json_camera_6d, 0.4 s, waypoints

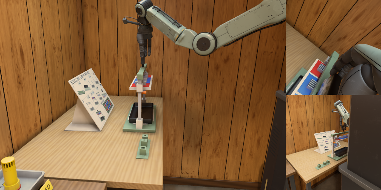R -2 -228 1228, 1 97 26, 6 -26 96, 55, tips 20 19 148, 27 93 150, 6 93 150, -16 87 145. Base. Camera 489, 1 -96 -27
{"arm": {"position": [-0.002, -0.228, 1.228], "rotation": [-0.998, -0.001, 0.061, 0.060, -0.261, 0.964], "gripper": 0.055, "thumb": [0.020, 0.019, 0.148], "index": [0.027, 0.093, 0.150], "middle": [0.006, 0.093, 0.150], "ring": [-0.016, 0.087, 0.145]}, "base": [0.000, 0.000, 0.000]}

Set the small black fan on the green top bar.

{"arm": {"position": [-0.002, -0.218, 1.230], "rotation": [-0.998, -0.001, 0.061, 0.059, -0.261, 0.964], "gripper": 0.041, "thumb": [0.020, 0.031, 0.147], "index": [0.027, 0.087, 0.149], "middle": [0.005, 0.089, 0.149], "ring": [-0.016, 0.087, 0.146]}, "base": [0.000, 0.000, 0.000]}
